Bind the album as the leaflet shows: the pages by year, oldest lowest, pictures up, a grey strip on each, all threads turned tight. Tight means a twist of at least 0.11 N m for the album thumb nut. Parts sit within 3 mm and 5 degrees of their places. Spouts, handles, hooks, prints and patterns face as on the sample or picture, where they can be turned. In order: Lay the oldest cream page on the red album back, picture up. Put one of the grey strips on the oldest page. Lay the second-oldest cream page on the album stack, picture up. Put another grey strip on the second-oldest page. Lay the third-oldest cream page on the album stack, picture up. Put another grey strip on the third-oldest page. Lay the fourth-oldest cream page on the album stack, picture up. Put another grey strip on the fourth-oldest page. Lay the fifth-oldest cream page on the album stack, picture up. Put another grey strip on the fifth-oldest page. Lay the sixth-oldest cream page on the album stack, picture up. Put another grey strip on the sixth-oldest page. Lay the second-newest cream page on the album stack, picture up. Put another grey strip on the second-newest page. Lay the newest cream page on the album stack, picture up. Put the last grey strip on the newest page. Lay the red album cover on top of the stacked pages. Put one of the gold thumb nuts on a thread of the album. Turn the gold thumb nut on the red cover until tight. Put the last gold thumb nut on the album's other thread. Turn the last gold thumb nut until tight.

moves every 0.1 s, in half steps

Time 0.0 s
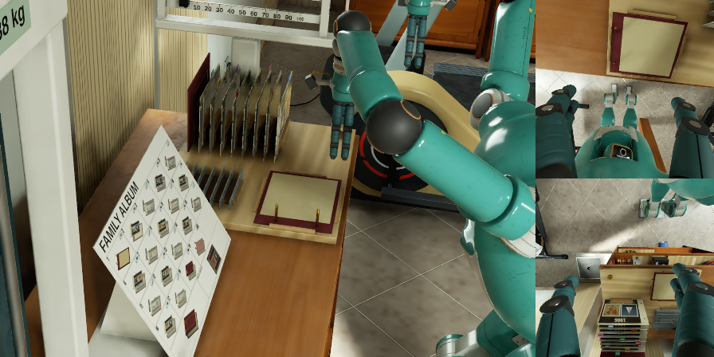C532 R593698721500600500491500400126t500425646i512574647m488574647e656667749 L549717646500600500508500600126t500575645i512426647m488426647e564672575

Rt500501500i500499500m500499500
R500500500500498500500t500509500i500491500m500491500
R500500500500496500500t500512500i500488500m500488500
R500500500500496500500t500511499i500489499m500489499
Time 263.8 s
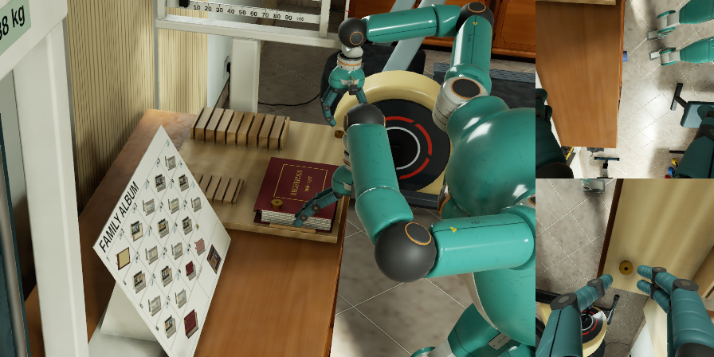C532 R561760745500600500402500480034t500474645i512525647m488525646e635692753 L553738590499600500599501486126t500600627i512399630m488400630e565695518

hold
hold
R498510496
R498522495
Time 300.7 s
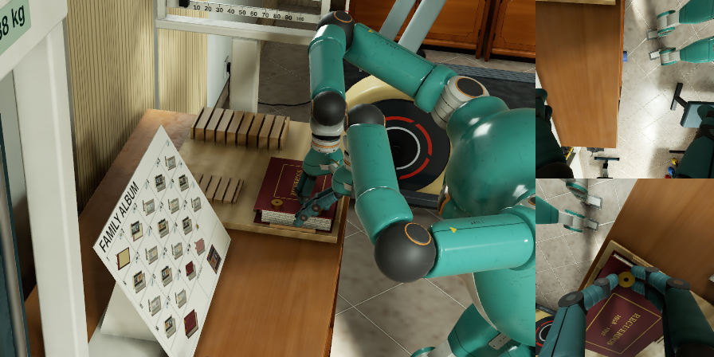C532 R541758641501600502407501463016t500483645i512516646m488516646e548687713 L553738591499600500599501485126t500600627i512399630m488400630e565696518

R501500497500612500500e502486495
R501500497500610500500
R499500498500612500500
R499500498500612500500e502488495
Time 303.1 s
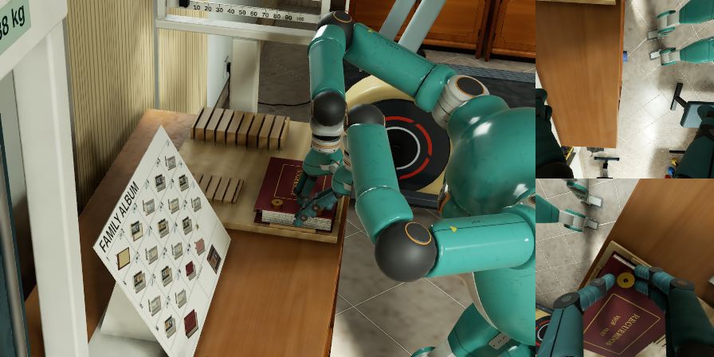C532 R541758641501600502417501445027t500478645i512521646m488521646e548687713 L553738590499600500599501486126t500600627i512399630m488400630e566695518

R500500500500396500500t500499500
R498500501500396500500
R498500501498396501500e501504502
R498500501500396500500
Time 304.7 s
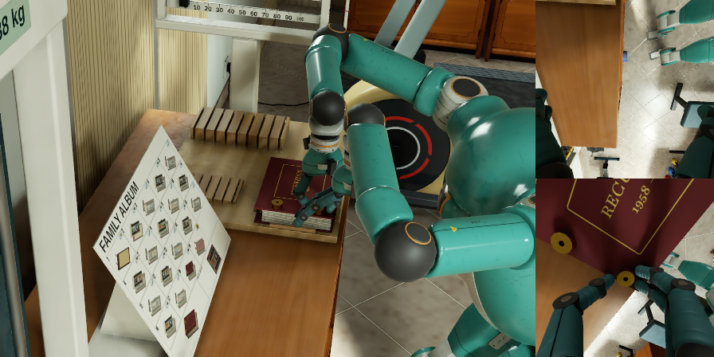C532 R541758641501600502589499545028t500477645i512522647m488522647e546695714 L553738590499600500599501486126t500600627i512399630m488400630e565695518

R502502499500394500500e498508501
R500500500500396500500
R500500500500402500500t500504500i500496500m500495500
R500502500500440500500t500505500i500495500m500494500
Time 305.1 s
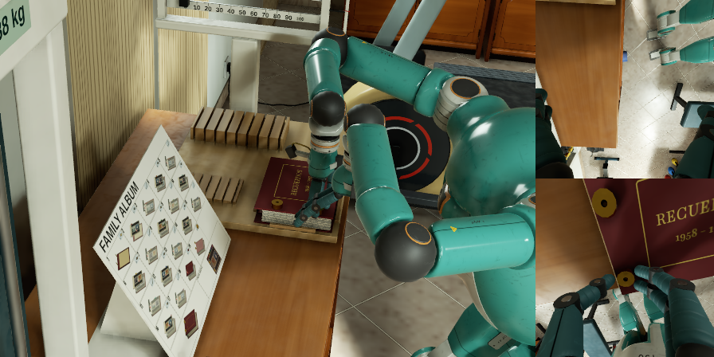C532 R541758641501600502528498596024t500479645i512520647m488519647e546697714 L553738590499600500599501485126t500600627i512399630m488400630e566695518

Rt500505500i500495500m500494500
R500500500500500500500t500505500i500495500m500496500
R500500500500510500500t500504499i500498499m500496499
R500500500500546500500t500512495i500492497m500490496e502490499
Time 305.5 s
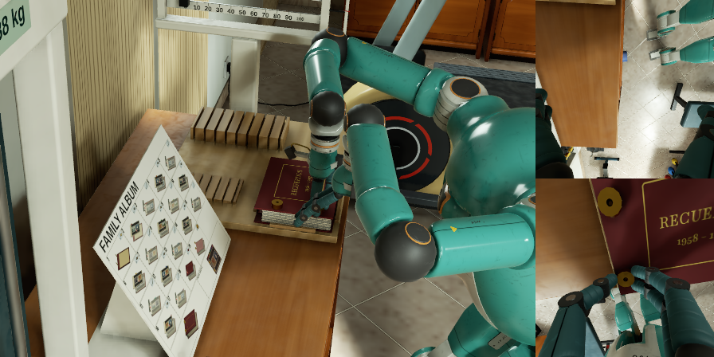C532 R541758641501600502532498595018t500482646i512517646m488516647e546698714 L553738590499600500599501485126t500600627i512399630m488400630e566695518

R500502500500586500500t500519491i500486494m500484493
R500500500500602500500t500520490i500486494m500483493
R500500500500606500500t500521490i500484494m500483493
R500500500500606500500e502490499
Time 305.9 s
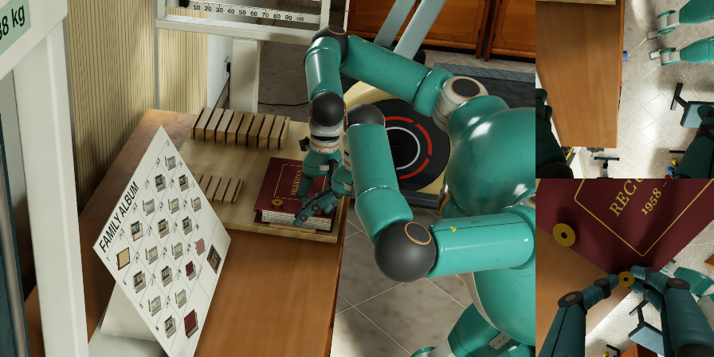C532 R541758641501600502588499547014t500484645i512515646m488514646e546696714 L553738591499600500599501485126t500600627i512399630m488400630e565695518

R501498502500606500500
R501498502500606500500
R501500502500606500500e503486501
R503500501500606500500
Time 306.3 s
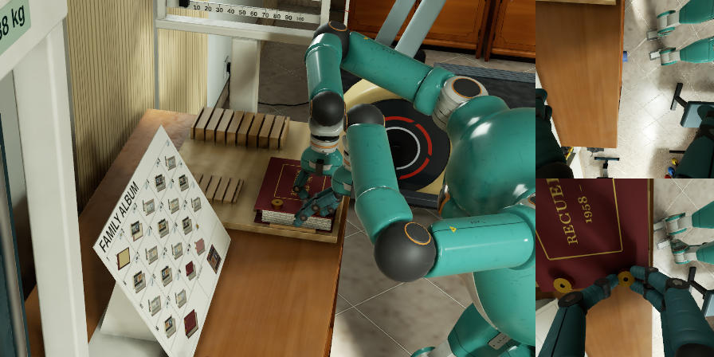C532 R541758641500600502595500470014t500484645i512515646m488514646e547694714 L553738591499600500599501485126t500600627i512399630m488400630e565695518

R503500501500604500500
R503500501500606500500
R502500499500608500500e502490499
R502500499499608498500
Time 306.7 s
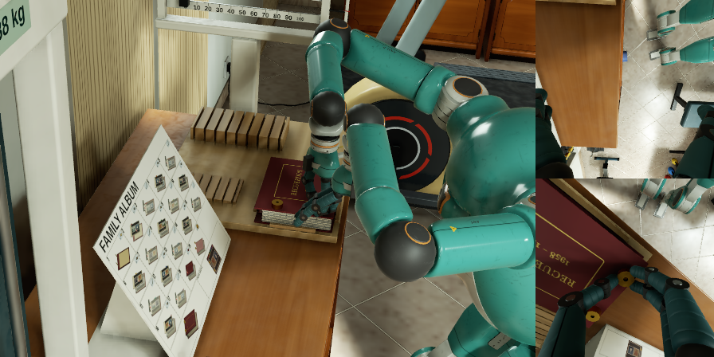C532 R541758642500600502545501411014t500483645i512515646m488514646e547692714 L553738591499600500599501486126t500600627i512399630m488400630e566695518

R502500499499604498500e504486498
R502500499500606500500
R499500498500606500500
R500500500500606500500
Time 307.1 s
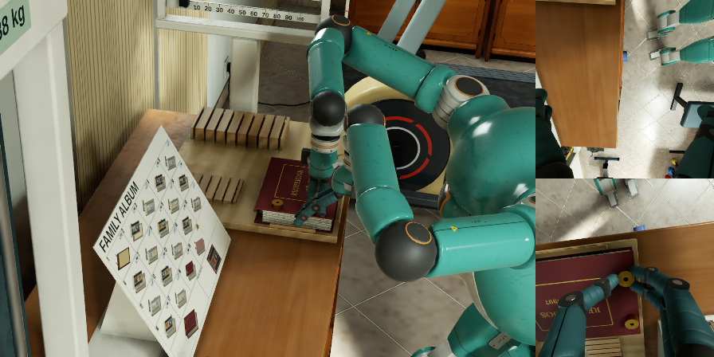C532 R541758642501600502469502405014t500484645i512515646m488514646e548690714 L553738591499600500599501485126t500600627i512399630m488400630e566695518

R500500500500606500500e504486498
R502500499500606500500
R502500499500606500500
R502500499500608500500
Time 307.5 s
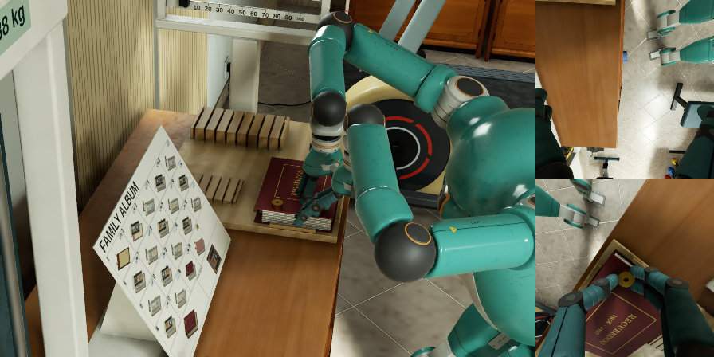C532 R541758641501600501411501455014t500484645i512514646m488515646e548688714 L553738590499600500599501485126t500600627i512399630m488400630e565695518

R500500500500600500500e504486498
R499500503500564500500i500489495m500481492
Ri500492496m500478491
hold
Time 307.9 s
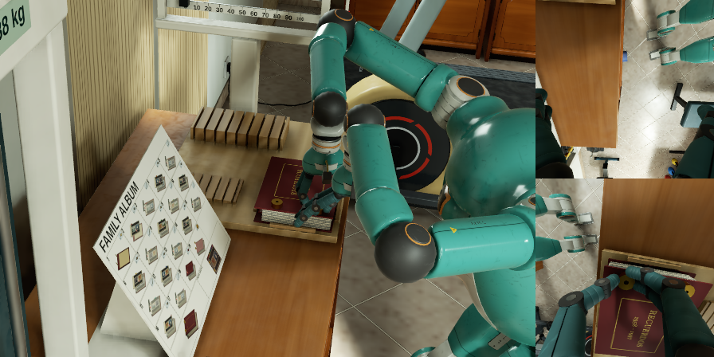C532 R541758641500600501400500491012t500484644i512509644m488518647e548686713 L553738590499600500599501486126t500600627i512399630m488400630e565695518

Ri500495498
R501502506502508499500
R501502506502538499500
R501502506502564499500
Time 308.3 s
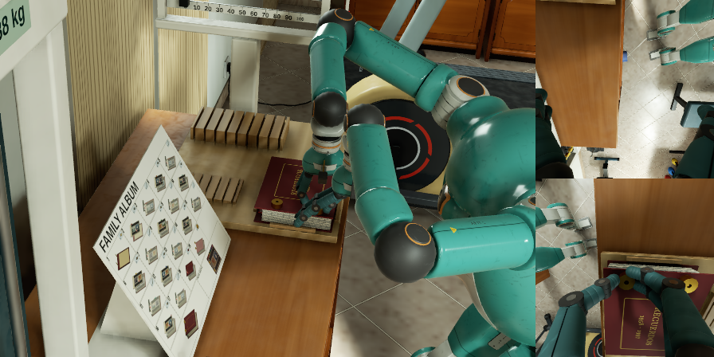C532 R541758641500600502400500510013t500485644i512510645m488518647e548686713 L553738590499600500599501485126t500600627i512399630m488400630e565695518

R501502506499548498500
hold
R501502508502504499500
Ri500496498m500476490
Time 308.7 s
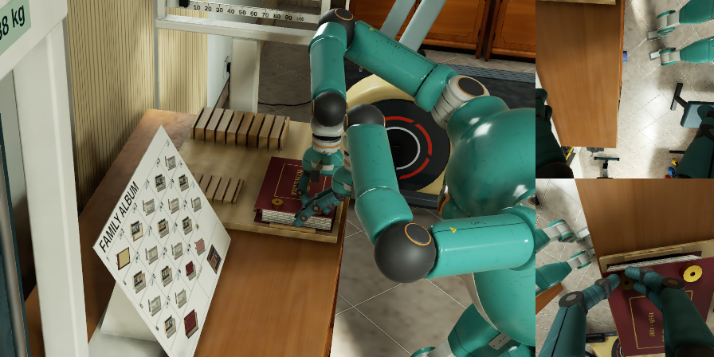C532 R541758640500600501403500524012t500485644i512508644m488518647e548685713 L553738590499600500599501486126t500600627i512399630m488400630e565695518

hold
Rt500515494i500497499m500481494
R501502506t500505498i500499499m500493498
Rt500499500i500501500m500501500
Rt500498500i500502500m500502500
Rt500497500i500504500m500503500
Rt500496500i500505500m500504500
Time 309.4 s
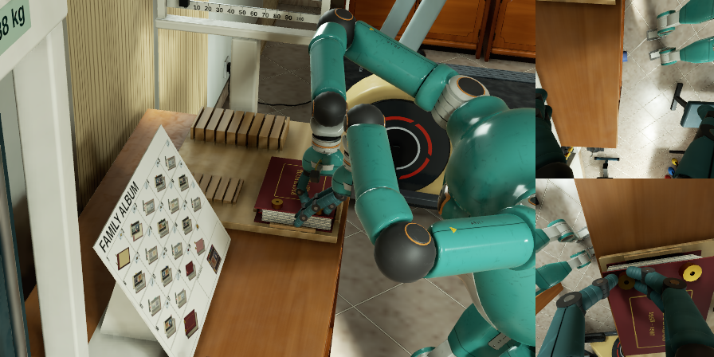C532 R541758640500600501403500525017t500482645i512510644m488521647e548685713 L553738590499600500599501485126t500600627i512399630m488400630e565695518

Rm500504500
Rt500499500i500504500m500504500
R502502504
Ri500501500
R500498500m500502500
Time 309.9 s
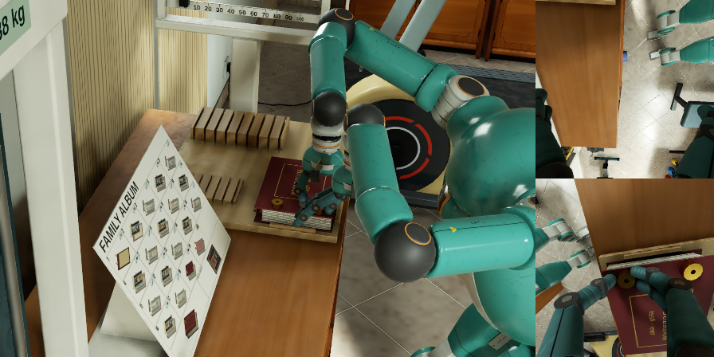C532 R541758641500600502403500525024t500479645i512516645m488524647e548685713 L553738591499600500599501485126t500600627i512399630m488400630e565695518

R501482502i500499500
R501466506m500499500
R501450522500494500500i500501500m500498500
R500442539500488500500t500499500i500504501m500497500
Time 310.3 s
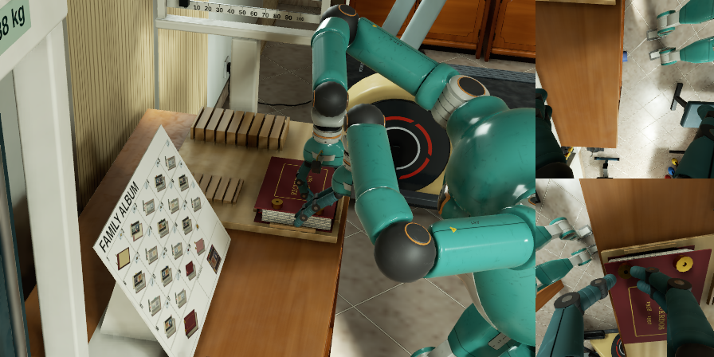C532 R541751643500600502403500523024t500480645i512516645m488524647e551683715 L553738590499600500599501485126t500600627i512399630m488400630e565695518

R500446564500480500500t500498500i500505501
R502452582501476502500t500498501i500505502e560488572
R501456591501474502500
R501458590500474500500
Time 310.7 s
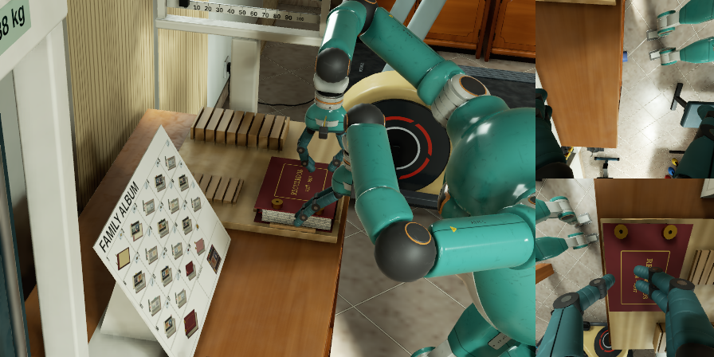C532 R542741657500600501400500509027t500478645i512520646m488522647e563681730 L553738591499600500599501485126t500600627i512399630m488400630e566695518

R501458590502474499500
R502458587503476501500
R501464576503478501500
R502470563502482499500
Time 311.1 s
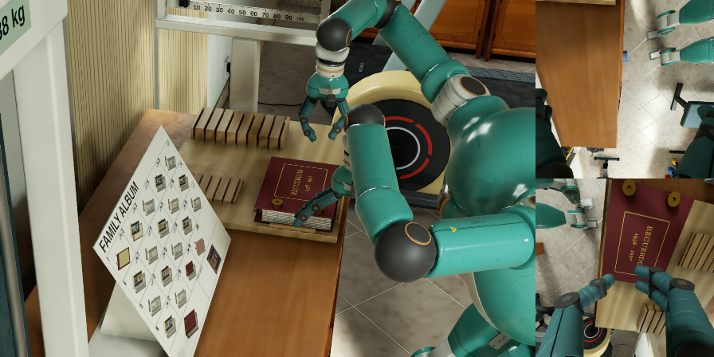C532 R542732676500600501400500490028t500477646i512521647m488522647e578683742 L553738590499600500599501485126t500600627i512399630m488400630e566695518

R500480544502488499500
R500486529502492499500
R499494513
R500498504500498500500
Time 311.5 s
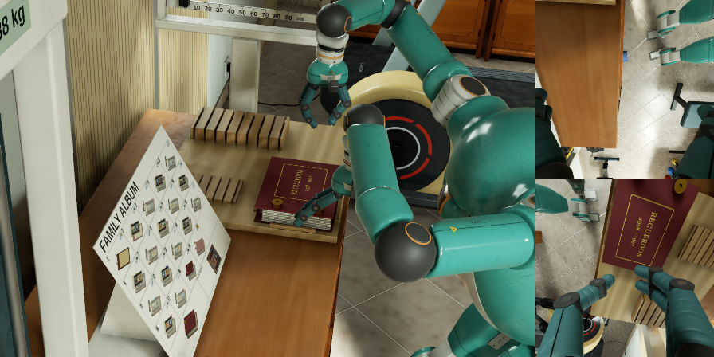C532 R543728685500600501402501482028t500477646i512521647m488522647e583683745 L553738590499600500599501486126t500600627i512399630m488400630e566695518

hold
hold
hold
hold
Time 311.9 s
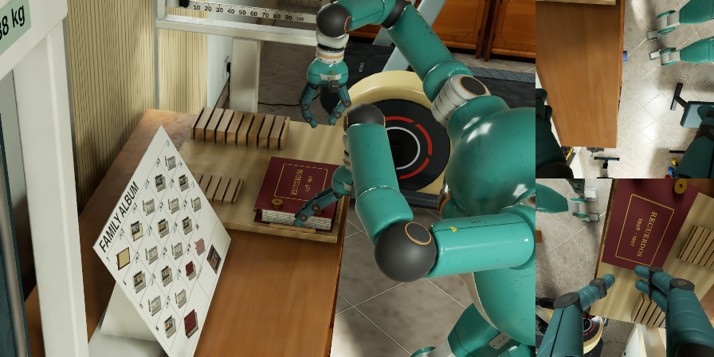C532 R543728685500600501402500481028t500477646i512521647m488522647e583684745 L553738590499600500599501485126t500600627i512399630m488400630e565695518

hold
hold
hold
hold
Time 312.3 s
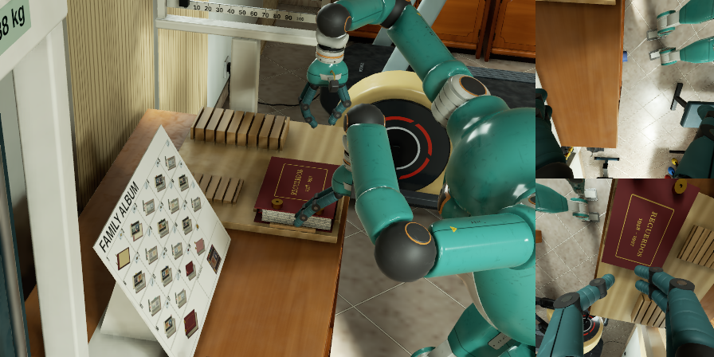C532 R543728685500600501402500481028t500477646i512521647m488522647e583684745 L553738591499600500599501485126t500600627i512399630m488400630e565695518

done
